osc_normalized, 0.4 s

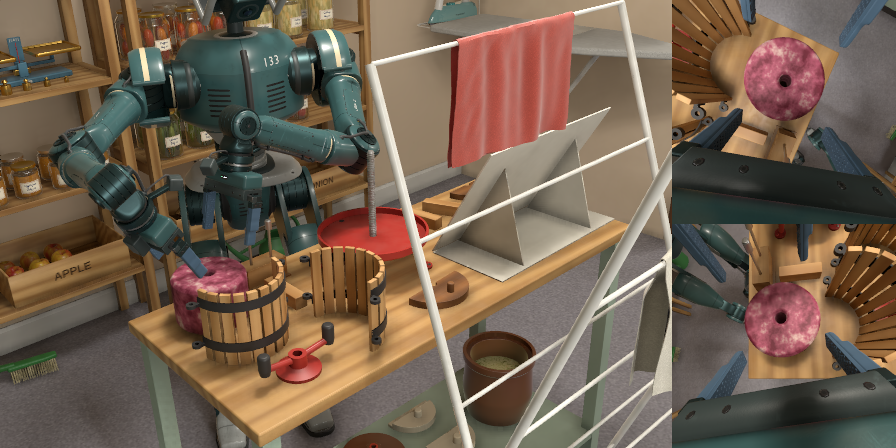R 552 -216 150, -29 41 -86, 83 56 -1, 110. L 472 -112 157, 14 -22 -97, -83 -55 1, 110. Base. Camera 1794 -238 768, -88 23 -42, 27 96 -5

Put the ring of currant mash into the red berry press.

[0.008, -0.019, -0.137, 0.000, 0.000, 0.000, -1.00, 0.016, 0.017, -0.140, 0.000, 0.000, 0.000, -1.00, 0.000, 0.000, 0.000]
